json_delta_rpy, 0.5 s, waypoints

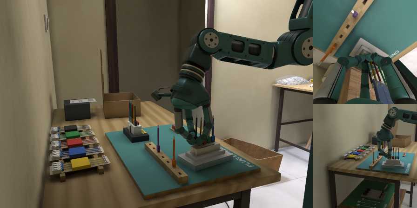R 468 -52 78, -15 0 -99, -97 -22 15, 2, tips 0 -8 152, 8 5 152, -10 6 152. Base. Camera 779 470 302, -36 -91 -21, -93 37 -1

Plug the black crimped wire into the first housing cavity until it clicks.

{"arm": {"position": {"x": -0.8, "y": 0.3, "z": -11.4}, "rotation": {"roll": 0.0, "pitch": 1.5, "yaw": 0.5}, "grip": 0.01, "thumb": {"thumb_x": 0.0, "thumb_y": 10.9, "thumb_z": -6.0}, "index": {"index_x": -21.0, "index_y": -9.0, "index_z": -14.0}, "middle": {"middle_x": 21.0, "middle_y": -10.0, "middle_z": -14.0}}}
